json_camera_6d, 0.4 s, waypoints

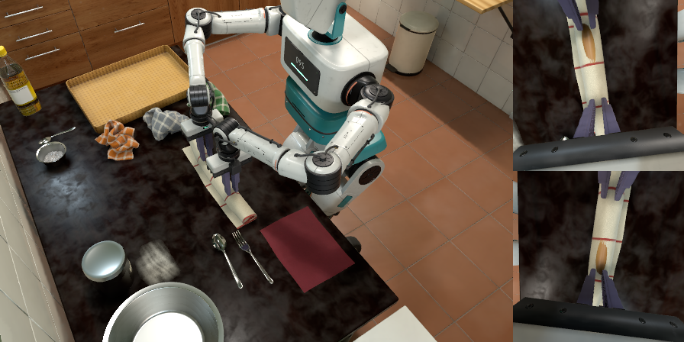R -171 -54 1465, -1 64 76, -85 40 -34, 15. L -80 58 1369, 0 64 77, 85 -40 34, 16. Base. Camera 1897, 0 -64 -77
{"right": {"position": [-0.171, -0.054, 1.465], "rotation": [0.525, 0.653, -0.546, -0.851, 0.398, -0.341], "gripper": 0.015}, "left": {"position": [-0.080, 0.058, 1.369], "rotation": [-0.525, -0.653, 0.546, 0.851, -0.402, 0.338], "gripper": 0.016}, "base": [0.000, 0.000, 0.000]}

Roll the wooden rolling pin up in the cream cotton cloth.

{"right": {"position": [-0.182, -0.047, 1.463], "rotation": [0.525, 0.653, -0.546, -0.851, 0.400, -0.339], "gripper": 0.015}, "left": {"position": [-0.091, 0.065, 1.366], "rotation": [-0.526, -0.652, 0.546, 0.851, -0.404, 0.337], "gripper": 0.016}, "base": [0.000, 0.000, 0.000]}
